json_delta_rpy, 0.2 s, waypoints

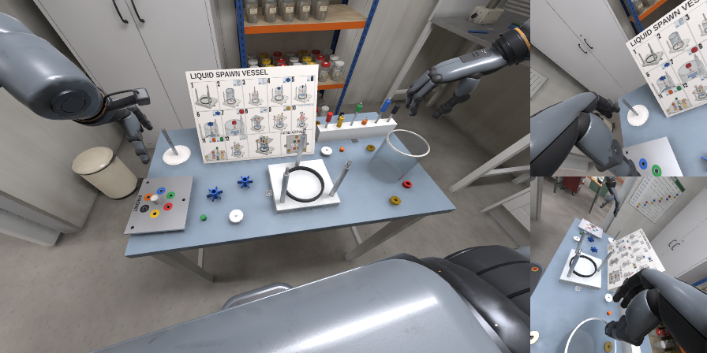R 409 -508 260, -1 1 -100, 57 82 0, 36, tips 17 21 124, 26 73 125, 6 72 125, -15 72 121. L 520 178 222, 0 -1 -100, -99 -13 0, 96, tips 17 13 122, 29 -106 123, 6 -107 125, -18 -107 121. Base. Head -15 54. Camera 121 -18 533, 57 -15 -80, -26 -97 0

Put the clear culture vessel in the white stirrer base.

{"right": {"position": {"x": 0.8, "y": -31.9, "z": -26.1}, "rotation": {"roll": -0.1, "pitch": -0.3, "yaw": -2.2}, "grip": 0.71, "thumb": {"thumb_x": 0.0, "thumb_y": -18.0, "thumb_z": 0.0}, "index": {"index_x": 2.0, "index_y": 18.1, "index_z": 0.1}, "middle": {"middle_x": 0.0, "middle_y": 18.2, "middle_z": 0.0}, "ring": {"ring_x": -2.0, "ring_y": 19.1, "ring_z": 0.0}}, "left": {"position": {"x": 0.1, "y": -0.9, "z": 0.1}, "rotation": {"roll": 0.1, "pitch": 0.0, "yaw": 0.0}}}
